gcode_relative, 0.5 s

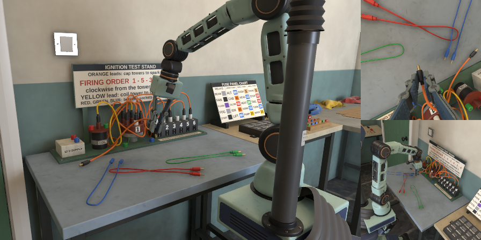R 456 146 124, 19 17 -97, 13 97 19, 13. Base. Camera -398 655 387, 79 -57 -23, -58 -81 2

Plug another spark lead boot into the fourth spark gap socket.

G91 G1 X68.4 Y-112.0 Z31.8 A-3.7 B-20.6 C6.9 S0.0
